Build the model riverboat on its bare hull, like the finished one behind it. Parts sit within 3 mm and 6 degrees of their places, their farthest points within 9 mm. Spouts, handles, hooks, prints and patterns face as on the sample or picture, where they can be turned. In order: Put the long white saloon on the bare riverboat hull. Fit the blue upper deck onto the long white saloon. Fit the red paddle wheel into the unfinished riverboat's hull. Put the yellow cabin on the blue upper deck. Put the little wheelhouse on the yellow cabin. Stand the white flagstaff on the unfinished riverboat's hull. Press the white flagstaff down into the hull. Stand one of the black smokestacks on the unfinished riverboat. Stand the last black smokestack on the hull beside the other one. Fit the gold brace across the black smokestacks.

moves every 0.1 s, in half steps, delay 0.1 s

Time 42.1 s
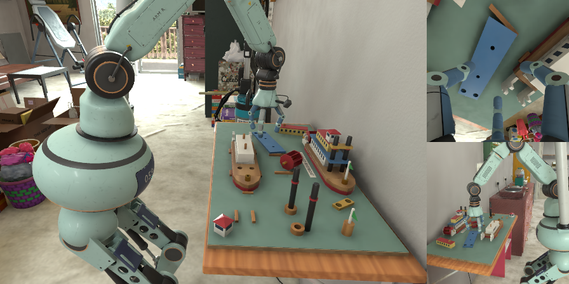C525 R549596480500600496402499483083t500450647i543525647m457525646e497471454

R504520507
R500510500
hold
R500500500
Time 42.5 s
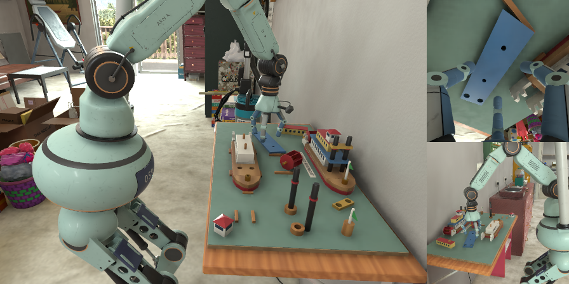C525 R551601483499600496402499482083t500450647i543525647m457525646e500475457

hold
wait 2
R503516497
R506530494
R504526496
